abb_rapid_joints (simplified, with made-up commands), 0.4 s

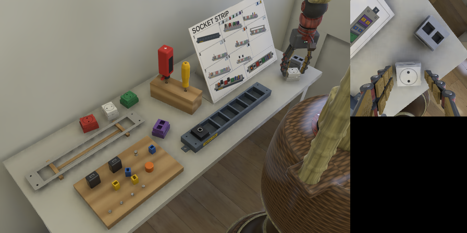R joints 31 30 32 98 -1 20 -7, 479 -267 46, 1 -1 -100, -39 -92 1, 66. Torso joints 254. Base. Camera -268 649 879, 62 -31 -72, -44 -90 0
MoveAbsJ [30.7,30.2,31.6,97.6,-0.7,19.6,-7.2], v10, fine, tool0;
g_MoveTo 66.4;
Set_torso [254.4];
Set_base [0.0,0.0,0.0];

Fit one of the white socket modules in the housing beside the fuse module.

MoveAbsJ [30.7,30.2,31.5,97.5,-0.6,19.8,-7.3], v10, fine, tool0;
g_MoveTo 38.4;
Set_base [-0.1,0.2,0.0];
